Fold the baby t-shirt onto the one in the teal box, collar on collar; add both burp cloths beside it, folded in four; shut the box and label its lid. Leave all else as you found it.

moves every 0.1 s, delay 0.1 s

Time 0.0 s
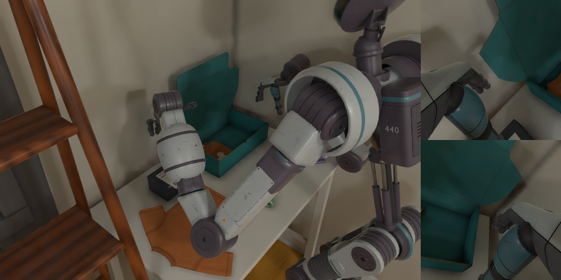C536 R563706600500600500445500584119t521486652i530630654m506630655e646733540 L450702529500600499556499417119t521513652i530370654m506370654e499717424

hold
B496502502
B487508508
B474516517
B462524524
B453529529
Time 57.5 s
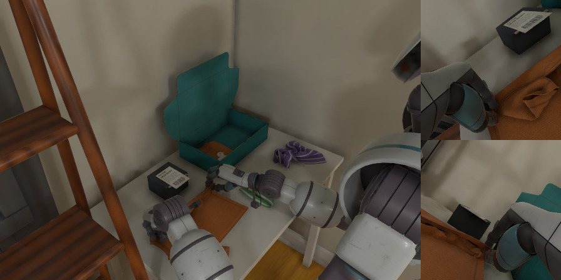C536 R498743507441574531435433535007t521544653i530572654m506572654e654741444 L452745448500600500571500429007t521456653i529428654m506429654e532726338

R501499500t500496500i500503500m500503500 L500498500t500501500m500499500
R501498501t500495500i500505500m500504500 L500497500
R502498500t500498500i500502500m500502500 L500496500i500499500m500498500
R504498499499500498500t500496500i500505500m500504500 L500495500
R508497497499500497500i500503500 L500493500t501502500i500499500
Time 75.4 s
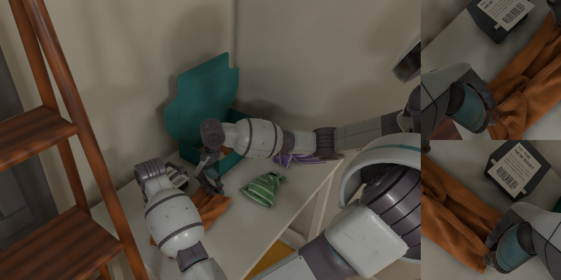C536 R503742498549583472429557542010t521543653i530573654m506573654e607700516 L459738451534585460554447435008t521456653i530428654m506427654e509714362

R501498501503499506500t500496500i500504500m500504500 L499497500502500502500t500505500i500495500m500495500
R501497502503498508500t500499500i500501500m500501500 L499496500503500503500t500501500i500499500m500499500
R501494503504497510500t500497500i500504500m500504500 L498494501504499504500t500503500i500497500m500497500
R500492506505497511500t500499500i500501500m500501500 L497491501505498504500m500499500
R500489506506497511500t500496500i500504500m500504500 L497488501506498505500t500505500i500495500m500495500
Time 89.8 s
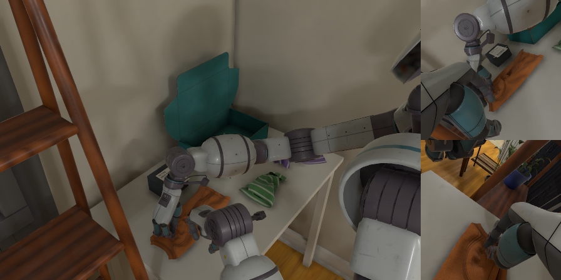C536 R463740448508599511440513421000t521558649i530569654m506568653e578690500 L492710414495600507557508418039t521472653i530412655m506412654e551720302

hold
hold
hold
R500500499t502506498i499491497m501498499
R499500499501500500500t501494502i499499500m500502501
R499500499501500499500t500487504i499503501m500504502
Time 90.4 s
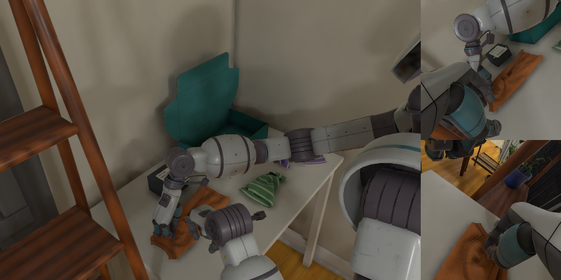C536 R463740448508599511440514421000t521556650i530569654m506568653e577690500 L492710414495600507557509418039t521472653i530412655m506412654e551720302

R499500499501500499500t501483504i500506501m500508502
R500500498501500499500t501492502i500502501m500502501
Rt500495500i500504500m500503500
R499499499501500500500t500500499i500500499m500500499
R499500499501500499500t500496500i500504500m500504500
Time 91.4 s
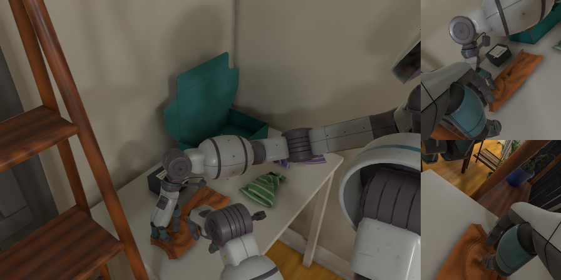C536 R463740447511598514440517422019t521539653i530578655m506577654e575688498 L492710414495600507557509418039t521472653i530412655m506412654e551720302

R499501498t500496500i500504500m500505500
R499501498t500499500i500501500m500502500
R499501498t500496500i500504500m500504500
R500502498500500499500t500498500i500501500m500501500
R500504499t500495500i500504500m500504500
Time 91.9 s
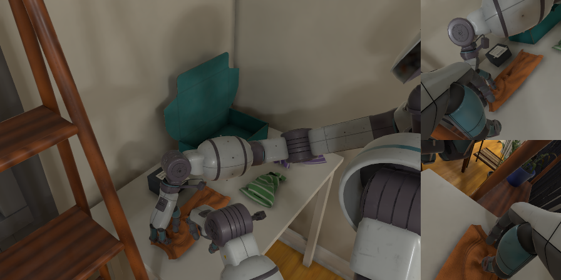C536 R462741446511598515441518422028t521534653i530582655m506583654e574688498 L492710414495600507557509418039t521472653i530412655m506412654e551720302

R500507500t500493500i500507500m500507500
R500508500t500490500i500510500m500510500
R500507500t500491500i500509500m500509500
hold
R500502500
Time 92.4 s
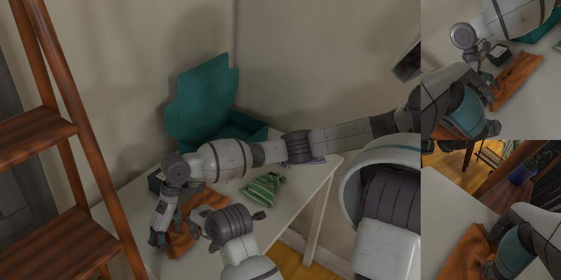C536 R462744446512598515441519422052t521522653i530594655m506595654e574689496 L492710414495600507557509418039t521472653i530412655m506412654e551720302

hold
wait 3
R500501500
hold
hold
hold
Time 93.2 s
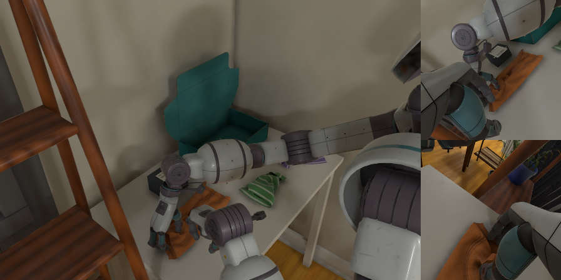C536 R462745446512598515441519422053t521521653i530595655m506595654e574689496 L492710414495600507557509418039t521472653i530412655m506412654e551720302

R500501500
hold
R500501500
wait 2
R500501499e499494504
R500502499e498492506
Re499494504
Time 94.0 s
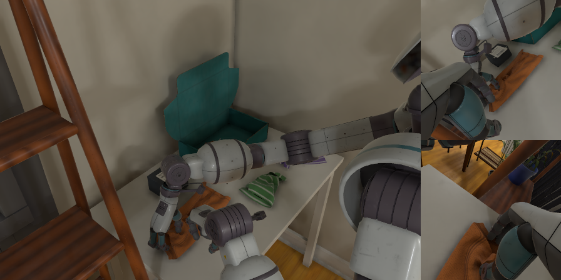C536 R462745446512598515441519422053t521521653i530594655m506595654e574689497 L492710414495600507557509418039t521472653i530412655m506412654e551719302

R500502501500500500500i500501500
R500501501
hold
Rt501501500i500499500m500499500
Rt501505500i500498500
R500502501t501510499i500495500m500497500
R501502501t501517497i500490498m500495499
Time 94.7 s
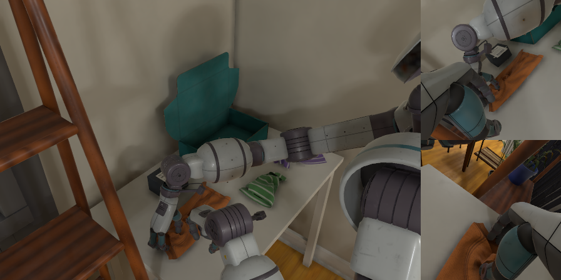C536 R462745446511598515441518422050t522524653i530593654m506594654e574687498 L492710414495600507557509418039t521472653i530412655m506412654e551719302

R501502501t501522495i500486497m500492498
Rt501516497i500489498m500493499
R500501501501500500500t500506499m500495500
Rt500498501i500499501
Rt499496502m500498501
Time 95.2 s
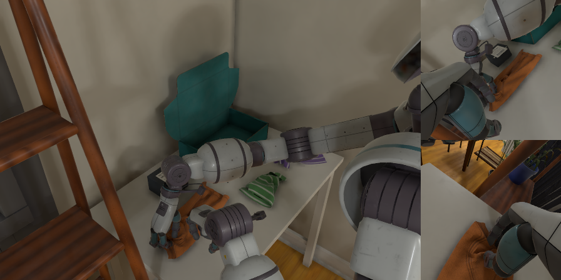C536 R462746446512598515441519422016t523545649i530578652m506585653e574687498 L492710414495600507557509418039t521472653i530412655m506412654e551719302

R501500501t499494502i500503501
Rt499491503i500505502m500500501
R501501501t499490502i500506502m500502501
R501501501500500499500t500494501i500503501m500500501
hold
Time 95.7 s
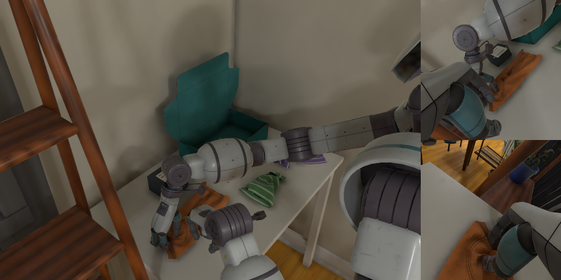C536 R463746447512598515441519422029t521534653i530582654m506584654e575687498 L492710414495600507557509418039t521472653i530412655m506412654e551719302

R500502501t500501501i500500501m500498500
R501502501501500500500t500503500i500499500
R501502502t501510498i500495499m500497499
R501502502t502518495i500490497m500494498
R501502502t502517495i500490497m500494498
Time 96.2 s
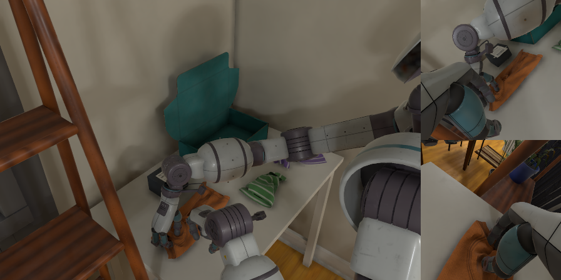C536 R463746447512598516441520422024t522537653i530580654m506582654e575687498 L492710414495600507557509418039t521472653i530412655m506412654e551719302

Rt501510497
Rt500502500i500499500m500498500
Rt499497502i500501501m500500501
Rt499495502i500502501
Rt499495502i500502502
Rt499496501
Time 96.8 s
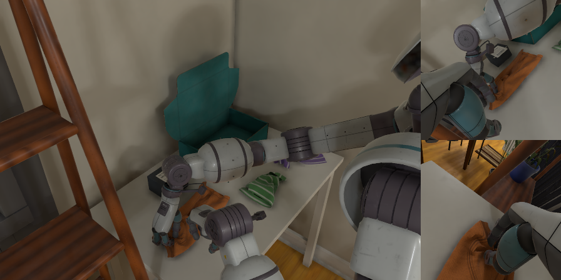C536 R463746448512598516441520422008t522547651i530573653m506577653e575687499 L492710414495600507557509418039t521472653i530412655m506412654e551719302

Rt500496501i500502501
Rt500497501
Rm500500501
Rt500498501
Ri500503501
hold
Ri500502501
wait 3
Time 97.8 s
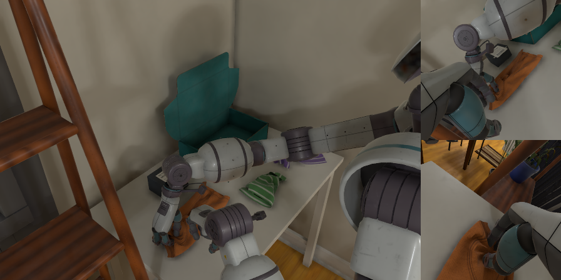C536 R463746447512598516441520422014t522541653i530574654m506577654e575687499 L492710414495600507557509418039t521472653i530412655m506412654e551719302

R500499501
R500498501499500500500t500499500
R500497501498500501500t500495500i500505500m500503500
R500496501498500502500t500497500i500502500m500501500
Rt500495500i500505500m500504500
R500498500499500501500t500498500i500502500m500502500
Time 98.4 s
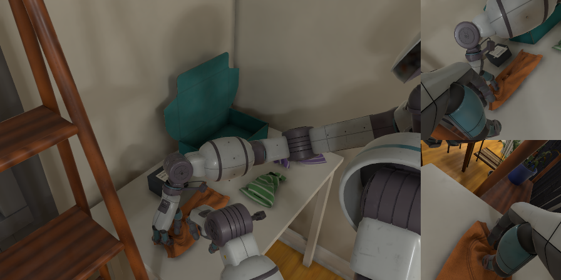C536 R463745448510598514440517422021t521538653i530578654m506579655e576688500 L492710414495600507557509418039t521472653i530412655m506412654e551719302

R500499499499500500500t500495500i500505500m500505500
R499499499499500500500t500498500i500502500m500501500
R499498499t500495500i500504500m500504500
Rt500498500i500502500m500502500
Rt500495500i500504500m500505500
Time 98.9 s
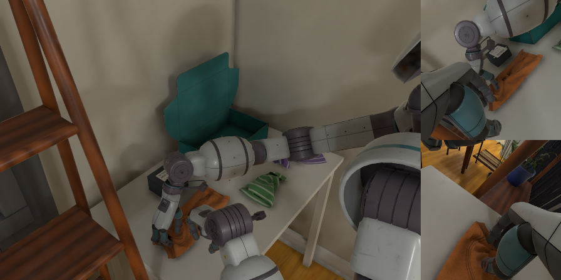C536 R463744447510599513440516421032t521532653i530584654m506585655e576688500 L492710414495600507557509418039t521472653i530412655m506412654e551719302

R500501499t500493500i500507500m500507500
R500503499t500490500i500509500m500509500
R500505500i500507500m500507500
R500505500i500504500
R500504500
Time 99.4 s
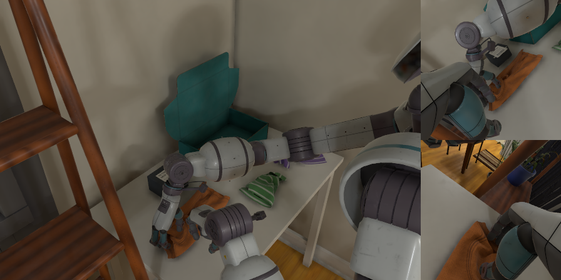C536 R463745447510599513440516421052t521522653i530594654m506594655e576688499 L492710414495600507557509418039t521472653i530412655m506412654e551719302

R500503500
hold
R500503500500500500500i500502500
Rm500501500
R500503501500500500500t500501500i500501500
Rm501500500
Rt501507500i500497500m500498500
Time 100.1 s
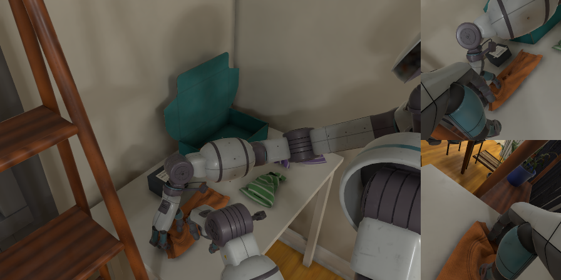C536 R463746447509599512440515421052t521521653i530593654m506594654e577689499 L492710414495600507557509418039t521472653i530412655m506412654e551719302

R500504501t501514498i500492499m500496499
Rt502521496i500487498m500493498
R501504501t501520496i500487498m500492499
R501503501t501514497i500490499m500493500
R501502501t500506499m500494500
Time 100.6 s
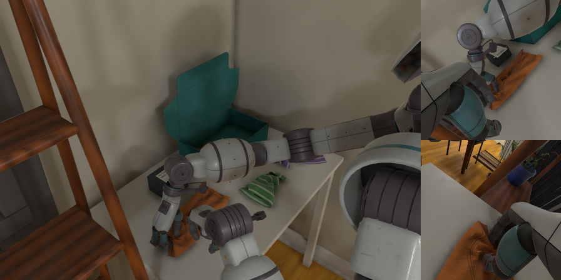C536 R463747448509599512440515421017t523545649i530579652m506585652e577689499 L492710414495600507557509418039t521472653i530412655m506412654e551719302

R501502501t500500501i500498501
R501502501t499494502i500502501m500500501
Rt499489503i500506502m500502502
R501503501t499486503i500508502m500503502
R501504502t499491503i500506502m500501502
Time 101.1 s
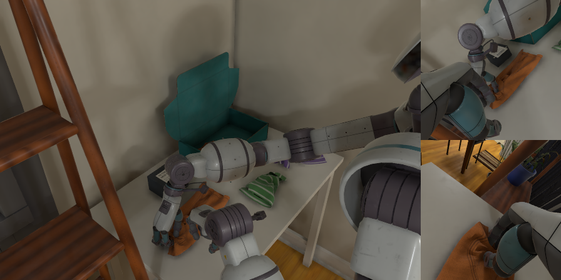C536 R463747448509599512440515421017t522542651i530577653m506582653e577689500 L492710414495600507557509418039t521472653i530412655m506412654e551719302

R501505502501500499500i500506502
Rt500501501i500504502
Rt500505499i500502501
R501506502t501512497i500497499m500497499
R501506502501500499500t501518495i500492498m500495498
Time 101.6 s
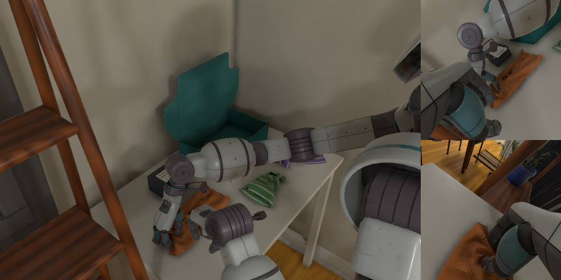C536 R464746448509599512441515421025t522535653i529579654m506582654e577689500 L493710414495600507557509418039t521472653i530412655m506412654e551719302

Rt502519494i500490497m500494498
R501504502t501514495i500492498m500496499
Rt501511496i500493498m500496499
hold
Rt501511496m500497500
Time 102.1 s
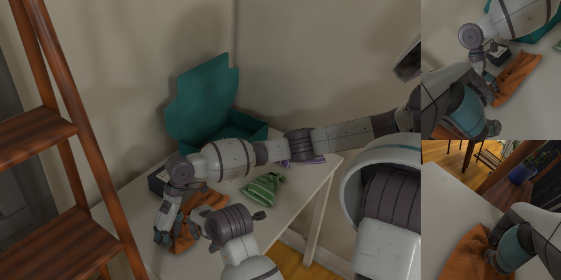C536 R464747448510599513441516421003t522550650i529572652m506575652e577689500 L492710414495600507557509418039t521472653i530412655m506412654e551719302

R501503502t501512496i500492498m500497500
hold
Rt501513496i500491498m500496499
Ri500490497
Rt501514495m500496499
Rt501515495i500490497m500495499
hold
Ri499489496
Rt501516494i499488496m501495498
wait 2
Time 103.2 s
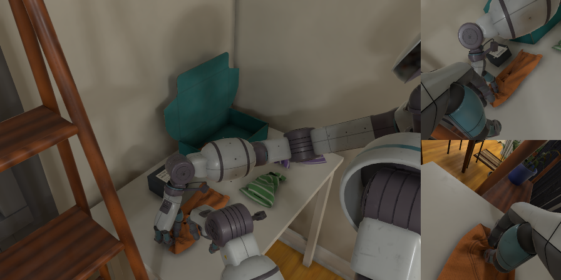C536 R464747449510599513441516421002t523550651i529571653m506573653e577689500 L493710414495600507557509418039t521472653i530412655m506412654e551719302

R501505502
R501504502
R501500502500500500500
R501495503498500501500
R502488504496500503500m500495498
R503482504495500504500t501517494
R505481505494500504500
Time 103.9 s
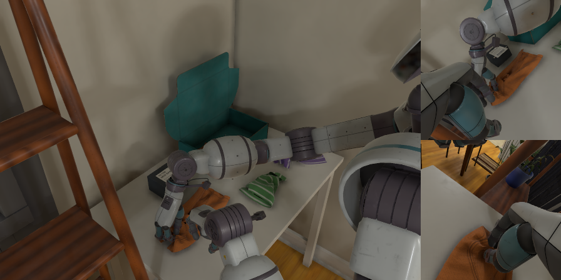C536 R465743450507599509440511421002t523550651i529572654m506572653e579690502 L492710414495600507557509418039t521472653i530412655m506412654e551719302

R505482506493500505500
R506484509492500505500i500487495m500494498
R507484511492500505500
R509485513492500505500
R510486513493500505500i500486495
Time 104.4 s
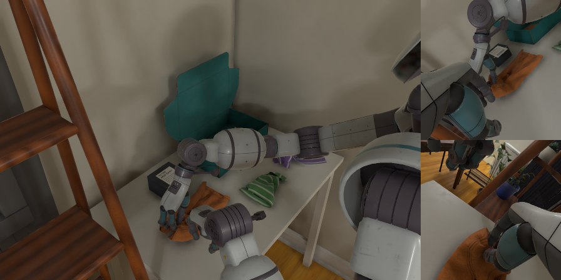C536 R467734453497600496440495420002t523550651i530572654m506572654e588693508 L492710414495600507557509418039t521472653i530412655m506412654e551719302

R509489512494500504500t501517493e516504513
R506493509496500502500
R503497505497500501500
hold
R500501500500500500500
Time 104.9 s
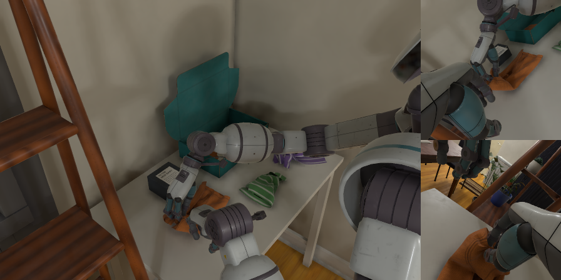C536 R471729458491599488440485421001t523550651i530572654m506572654e596695513 L492710414495600507557509418039t521472653i530412655m506412654e551720302

hold
hold
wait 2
R503496504498500501500
R506492508496500502500
R510489514495500504500
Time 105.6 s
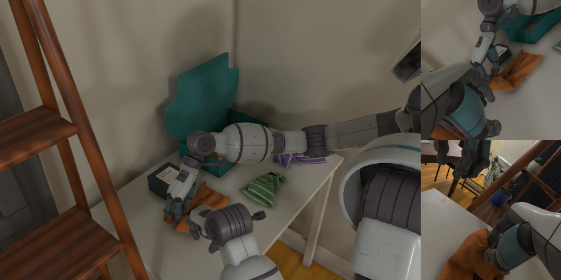C536 R471728459490599487440484422001t523550651i530572654m506572654e598696514 L492710414495600507557509418039t521472653i530412655m506412654e551720302

R512487518493501505500
R514488520492501505500
R514491520492501506500
R514495520492501506500
R514499520492501505500
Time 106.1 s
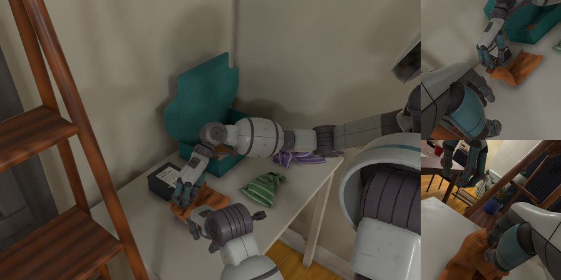C536 R477723466481595477441470425001t523550651i530572654m506572654e608699518 L492710414495600507557509418039t521472653i530412655m506412654e551720302

R514502521493501505500
R514504522493501505500
R515506522493501505500
R514507522493501505500
R514508521494501505500
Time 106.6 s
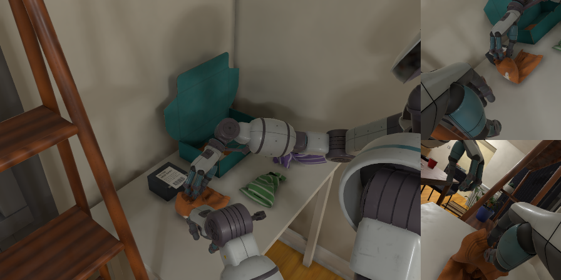C536 R486724478470588464444453432001t523551651i531572654m506572654e625707518 L492710414495600507557509418039t521472653i530412655m506412654e551720302

R514509520494502505500
R513510519493502505500
R512513519493502505500e520510494
R512516518493502505500
R511517516493503505500
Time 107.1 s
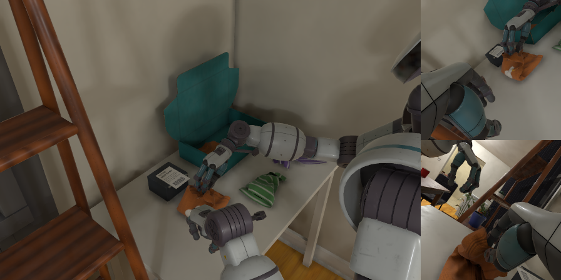C536 R492728487461581456447441439001t522551651i531572654m506572654e633712516 L492710414495600507557509418039t521472653i530412655m506412654e551720302

R509516512495502504500
R506511508497502503500
R503506505498501502500
hold
hold
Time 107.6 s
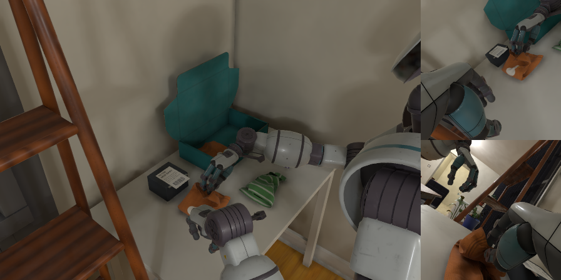C536 R496734493454574451449433446001t522551651i531572654m506572654e639716511 L492710414495600507557509418039t521472653i530412655m506412654e551719302

hold
hold
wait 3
R502501503499501501500
R505503507498502502500
R506505509497502502500
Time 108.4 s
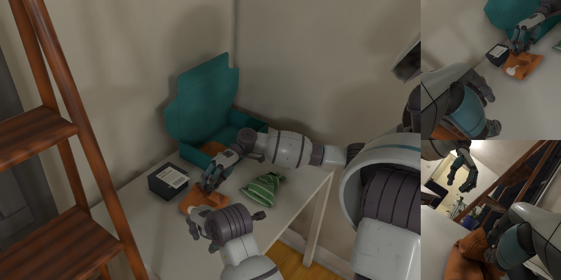C536 R496735494453573451449432447001t522551651i531572654m506572654e640717511 L492710414495600507557509418039t521472653i530412655m506412654e551719302

R506504508497502502500
R503502505
hold
hold
hold
hold
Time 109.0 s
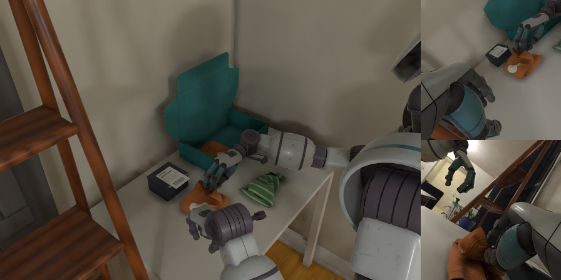C536 R498736496450571450450429450001t522551651i531572654m506573654e642718509 L492710414495600507557509418039t521472653i530412655m506412654e551719302

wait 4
Rt502516494
R500500500501500500500t501511496i499490496m500495498
Rt500499500i499497499m500499499
R501499501501500499500t499490502i499504500m500504500
Ri500503501m500502501
R501499502501500499500t499488502i500506501m500505501
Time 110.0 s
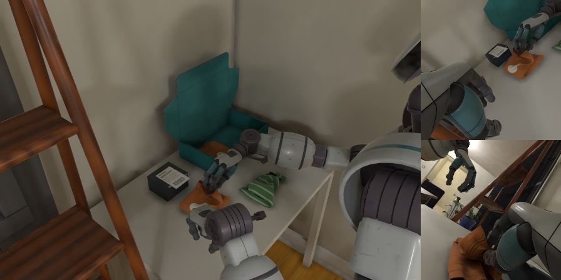C536 R499736497451572451449431449011t521543653i530574654m506575654e643718510 L492710414495600507557509418039t521472653i530412655m506412654e551719302

R501500501t500496500i500502500m500502500
R502499502502501498500t500495500i500504500m500504500
R503499503503501497500t501500500i500501500m500501500
R506498507504501496500t500497500i500504500m500504500
R509498510505502496500t500499500i500502500m500502500
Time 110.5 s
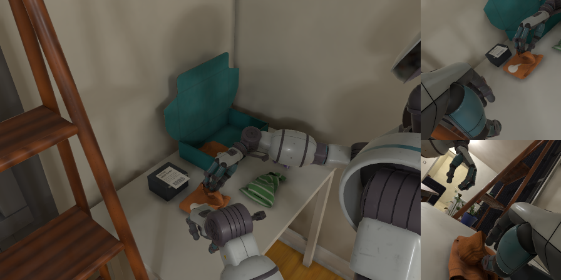C536 R500735498454576455445435447022t521537653i530579654m506579654e645716513 L492710414495600507557509418039t521472653i530412655m506412654e551719302

R510498512505503495500t500495500i500505500m500505500e513488517
R511497512506503494500t500498500i500501500m500501500e514486519
R513492513507504492500t500496500i500504500m500504500
R514490511508506490500t500499500i500501500m500501500
R511487508508508490500t500495500i500505500m500504500
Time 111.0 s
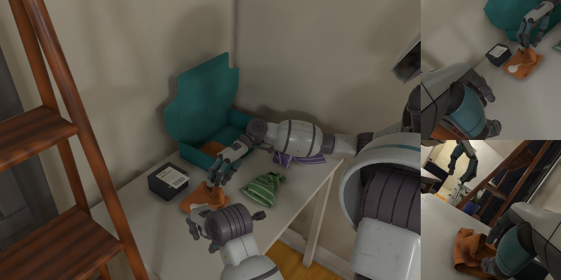C536 R507733505462586467433450445031t521532653i530584654m505584654e653708522 L492710414495600507557509418039t521472653i530412655m506412654e551719302

R507487503508509491500t500498500i500501500m500501500
R504487499506510491500t500496500i500504500m500504500
R503487497504512492500t500499500i500501500m500502500
R503488496503513492500t500496500i500504500m500505500
R503488495504513493500t501498500i500501500m500501500
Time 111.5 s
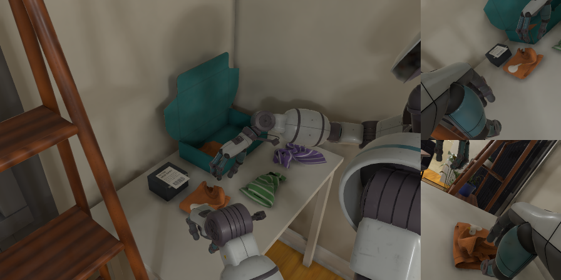C536 R510727506471594481418466454038t521529653i530587655m505588655e656702529 L492711414495600507557508418039t521472653i530412655m506412654e551719302

R502487496504513493500t501496500i500504500m500504500
R502488495503514493500t500498500i500501500m500501500
R501487495503514493500t500495500i500504500m500504500
R502487495504513493500t500498500i500501500m500501500
R501489497503510494500t500496500i500504500m500504500
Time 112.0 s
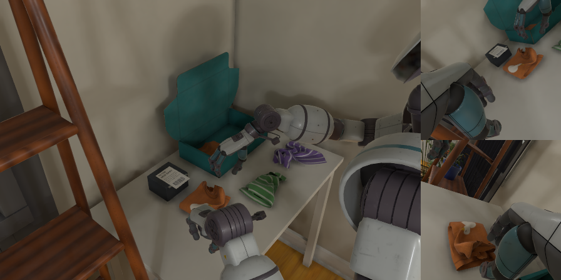C536 R511721504481598493405480474048t521524653i530592655m505592655e655700530 L492710414495600507557508418039t521472653i530412655m506412654e551719302

R501492498502508495500t500494500i500507500m500506500
Rt500491500i500510500m500509500
R500499499t500492500i500508500m500508500
hold
hold
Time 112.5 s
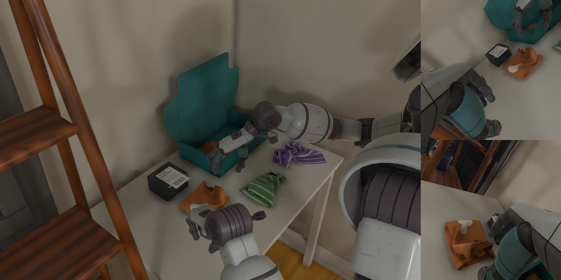C536 R512718503486599497402486483068t521514653i530602655m505602655e652700531 L492710414495600507557508418039t521472653i530412655m506412654e551719302

R497500497500503500500i500499500m501500500
R492500494500506499500t500502500i500498500m501498500
R487501490500510498500t500505500m500499500
R485501488500513498500t501509500i500496500m500498500
R484502487500514498500t500502500i500498500m500497500
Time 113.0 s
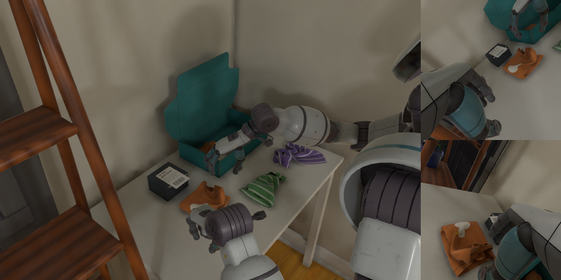C536 R507718500488599498401488496063t521518653i530600655m506602655e645703527 L492710414495600507557508418039t521472653i530412655m506412654e551719302

R485503488501513498500t500504500i500496500
R485503489501513498500t500499500i500499500m500499500
R486504490500514498500t500501500i500497500m500496500
R487505491500514498500t500504500i500497500m500498500
R488506492500514497500t499500500i500499500
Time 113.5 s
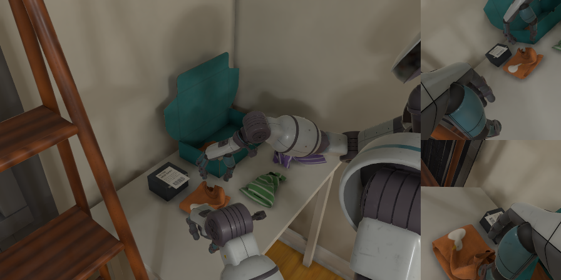C536 R500720495492600500402492519057t522520653i530597655m506598655e635708520 L492710414495600507557508418039t521472653i530412655m506412654e551719302

R489507492500514497500t500501500i500498500m500497500
R490507493500513498500t500504500i500496500e482505486
R491508495501513498500t500501500i500499500m500499500
R491509497501513498500i500499500m500499500
R491515496500511499500t500503500i500497500m500497500
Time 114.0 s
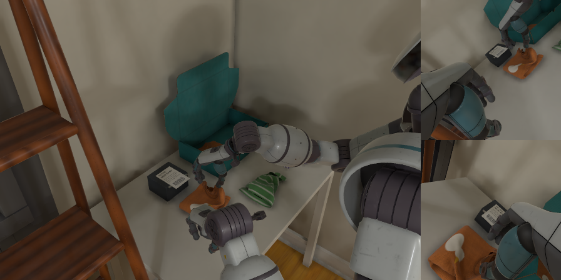C536 R494725491497600501411497545051t521523653i530594655m506595655e623713510 L492710414495600507557508418039t521472653i530412655m506412654e551719302

R492519497500510499500t500501500i500498500m500498500
R494521498500510499500t500502500i500498500
R496520499500510499500t500499500i500501500
R499516501500506500500
R501512503t500498500i500502500
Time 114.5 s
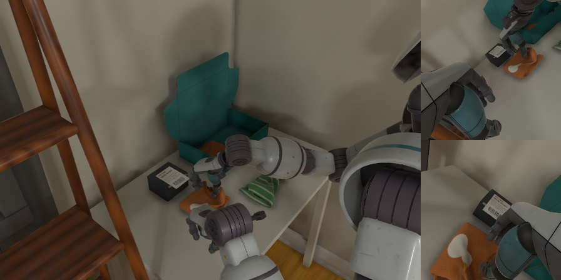C536 R492734491499600500419499559048t522524653i530592655m506593655e620716503 L492710414495600507557508418039t521472653i530412655m506412654e551719302

R503509505t500499500
R505509506500500500500t500499500i500501500m500501500
R507509507
R507508508t500499500i500501500e510500506
R507507508e510499507
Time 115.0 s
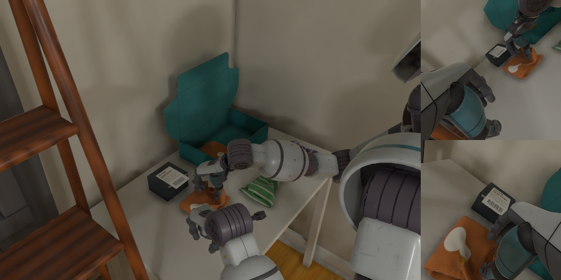C536 R494739493499600501419499559050t521523653i530593655m506594655e624718503 L492710414495600507557509418039t521472653i530412655m506412654e551719302

R506506508t500498500i500501500m500501500
R505506507i500502500m500502500
R504505505i500501500
R503505504t500497500i500503500m500503500
R503505504t500499500i500501500m500501500
